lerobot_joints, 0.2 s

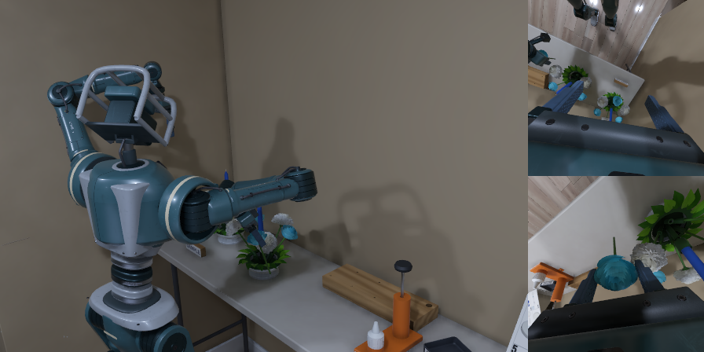R joints 94 30 -107 124 -118 93 -52, 405 -127 234, 38 -25 -89, 51 86 -2, 65. L joints -10 139 43 102 143 -99 40, 339 241 576, 0 0 -100, 0 100 0, 110. Torso joints 491. Base. Camera -843 -1216 1037, 72 61 -33, 63 -78 -5
{"right_j1.pos": 93.6, "right_j2.pos": 29.5, "right_j3.pos": -107.4, "right_j4.pos": 123.9, "right_j5.pos": -117.6, "right_j6.pos": 92.6, "right_j7.pos": -52.5, "right_grip.pos": 59, "left_j1.pos": -10.2, "left_j2.pos": 138.9, "left_j3.pos": 43.2, "left_j4.pos": 102.0, "left_j5.pos": 143.0, "left_j6.pos": -98.7, "left_j7.pos": 40.4, "left_grip.pos": 100, "t1.pos": 491.1, "forward.pos": 0.0, "left.pos": 0.0, "turn_left.pos": 0.0}

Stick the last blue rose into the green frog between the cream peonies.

{"right_j1.pos": 93.0, "right_j2.pos": 19.0, "right_j3.pos": -107.8, "right_j4.pos": 124.5, "right_j5.pos": -121.0, "right_j6.pos": 96.8, "right_j7.pos": -47.5, "right_grip.pos": 57, "left_j1.pos": -10.2, "left_j2.pos": 138.9, "left_j3.pos": 43.1, "left_j4.pos": 101.9, "left_j5.pos": 143.0, "left_j6.pos": -98.8, "left_j7.pos": 40.4, "left_grip.pos": 100, "t1.pos": 490.3, "forward.pos": 0.0, "left.pos": 0.0, "turn_left.pos": 0.0}
